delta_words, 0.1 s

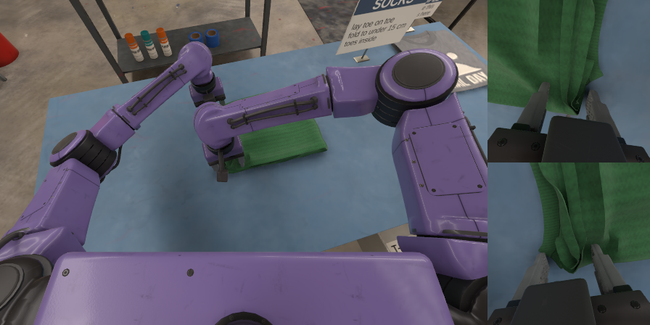R -42 567 281, 10 99 3, 96 -10 27, 62. L -98 567 478, 11 99 3, -96 11 -27, 54. Base. Head 0 63. Camera 1430, 0 89 45, 100 0 0

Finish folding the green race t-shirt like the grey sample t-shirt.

R down 6 L down 6
